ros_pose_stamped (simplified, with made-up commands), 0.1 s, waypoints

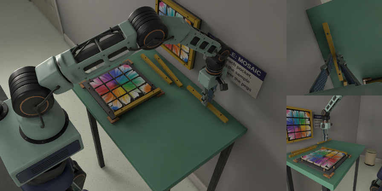R 662 -120 45, 3 0 -100, -100 2 -3, 15. Base. Camera -58 -628 1035, 39 53 -75, 80 -60 0
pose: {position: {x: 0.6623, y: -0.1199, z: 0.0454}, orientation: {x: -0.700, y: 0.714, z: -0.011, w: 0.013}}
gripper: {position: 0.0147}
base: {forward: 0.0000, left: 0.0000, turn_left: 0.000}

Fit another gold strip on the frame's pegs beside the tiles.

pose: {position: {x: 0.6255, y: -0.0891, z: 0.0662}, orientation: {x: -0.703, y: 0.711, z: -0.010, w: 0.013}}
gripper: {position: 0.0000}
base: {forward: -0.0002, left: 0.0000, turn_left: 0.000}
